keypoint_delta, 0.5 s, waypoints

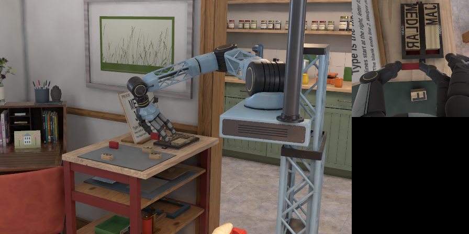R -98 539 2144, 28 88 39, 81 0 -59, 39, tips 0 -33 175, 30 95 176, 0 30 177, -30 95 176. Base. Camera 616, 0 21 98, 100 -1 0

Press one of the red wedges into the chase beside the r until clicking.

R533507534515499491491499508t500527490i500500500m500460483r500500500 B500500500
